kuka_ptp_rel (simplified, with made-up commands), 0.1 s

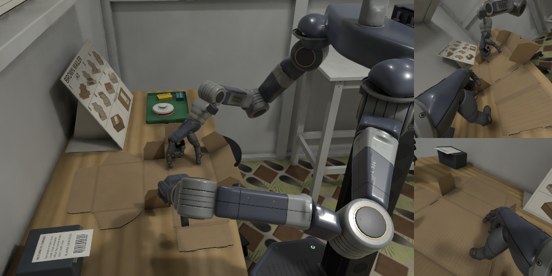R joints 39 39 -65 102 33 -73 40, 515 -64 16, -3 35 -93, 100 9 1, 50, tips 19 2 124, 16 89 125, 6 44 73, -10 40 65, -22 39 58. L joints 50 70 -70 66 112 -79 -75, 551 205 78, 11 -25 -96, -11 96 -26, 36, tips 15 -12 112, 15 -81 113, 7 -44 74, -10 -40 66, -21 -39 60. Torso joints 552. Base. Camera 595 849 678, -14 -84 -53, -99 16 0

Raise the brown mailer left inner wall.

R: GRIP(48.0)
L: PTP_REL {A1 3.58, A2 -2.09, A3 -0.17, A4 1.69, A5 -0.19, A6 0.30, A7 -1.10}
L: GRIP(35.9)
